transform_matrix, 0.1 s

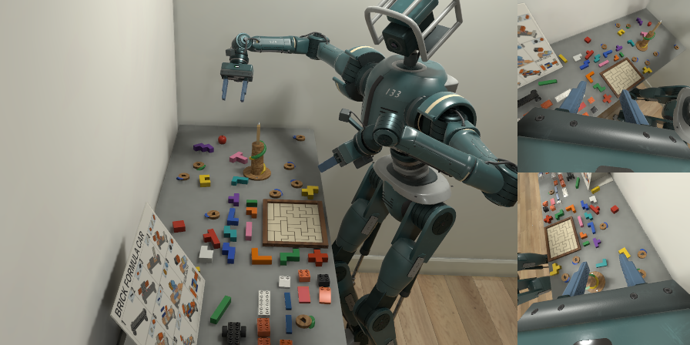R 410 -450 299, 39 58 -72, 83 -56 0, 55. L 418 235 394, 24 -66 -71, -94 -34 0, 62. Base. Camera 1164 1367 1135, -37 -78 -50, -91 41 3
right matrix: 0.405 0.828 0.387 0.410 0.594 -0.561 0.576 -0.450 0.695 -0.003 -0.719 0.299; gripper: 0.055
left matrix: 0.238 -0.941 0.241 0.418 -0.668 -0.339 -0.663 0.235 0.705 -0.003 -0.709 0.394; gripper: 0.062
base: 0.000 0.000 0.000

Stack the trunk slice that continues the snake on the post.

right matrix: 0.498 0.724 0.477 0.418 0.519 -0.690 0.505 -0.454 0.695 -0.003 -0.719 0.299
left matrix: 0.238 -0.941 0.240 0.418 -0.667 -0.338 -0.664 0.235 0.706 -0.002 -0.709 0.394
